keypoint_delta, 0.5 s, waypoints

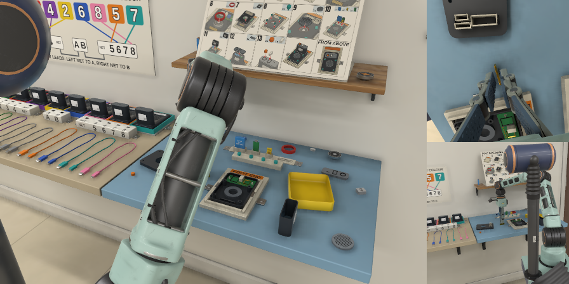R -34 539 858, 0 100 1, 43 0 90, 12. Base. Camera 578, 0 48 88, 100 1 0

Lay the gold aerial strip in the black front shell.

R500511500 B500500500
